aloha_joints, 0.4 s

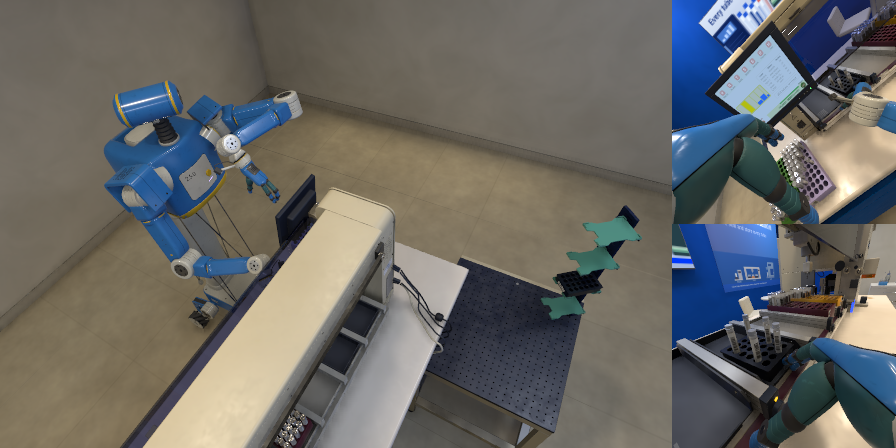R joints 20 13 -13 89 153 71 -65, 685 -253 334, 69 15 -71, 22 -98 0, 96, tips 15 -12 123, 24 103 125, 5 105 125. L joints 93 48 -63 130 -109 100 -81, 441 10 617, 0 0 -100, -100 0 0, 96, tips 15 12 123, 21 -106 124, 4 -106 125. Torso joints 755. Base. Camera 1296 -769 1693, -37 54 -76, 88 47 -9
[1.632, 0.833, -1.097, 2.264, -1.900, 1.749, -1.422, 1.00, 0.015, 0.012, 0.123, 0.021, -0.106, 0.124, 0.004, -0.106, 0.125, 0.353, 0.221, -0.234, 1.550, 2.668, 1.232, -1.143, 1.00, 0.015, -0.012, 0.123, 0.024, 0.103, 0.125, 0.005, 0.105, 0.125, 0.755, 0.000, 0.000, 0.000]

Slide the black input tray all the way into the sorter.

[1.634, 0.832, -1.096, 2.268, -1.897, 1.752, -1.417, 1.00, 0.015, 0.012, 0.123, 0.021, -0.106, 0.124, 0.004, -0.106, 0.125, 0.251, 0.231, -0.247, 1.711, 2.664, 1.275, -1.172, 1.00, 0.015, -0.013, 0.122, 0.024, 0.105, 0.125, 0.008, 0.107, 0.125, 0.755, 0.000, 0.000, 0.000]
